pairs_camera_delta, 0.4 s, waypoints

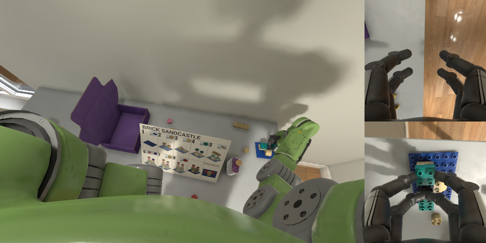R 525 143 861, 0 46 89, -12 88 -45, 24, tips 18 -20 146, 18 21 146, -18 4 140, -18 -5 140. L -496 273 600, 0 46 89, -17 88 -45, 46, tips 18 31 147, 18 -31 147, -18 -31 147, -18 31 147. Base. Camera 880, 0 -46 -89

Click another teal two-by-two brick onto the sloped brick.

R: position x=-3 y=+10 z=+12 rotation rx=-0.1 ry=-0.2 rz=+0.1 grip=-15 thumb thumb_x=+0 thumb_y=+32 thumb_z=-17 index index_x=+0 index_y=-45 index_z=-28 middle middle_x=+0 middle_y=-26 middle_z=-17 ring ring_x=+0 ring_y=+26 ring_z=-18 | L: position x=-1 y=+1 z=+0 rotation rx=+0.0 ry=+0.1 rz=+0.2 grip=+1 thumb thumb_x=+0 thumb_y=+0 thumb_z=+0 index index_x=+0 index_y=+0 index_z=+0 middle middle_x=+0 middle_y=+0 middle_z=+0 ring ring_x=+0 ring_y=+0 ring_z=+0 | base forward=+0 left=+0 turn_left=+0.0
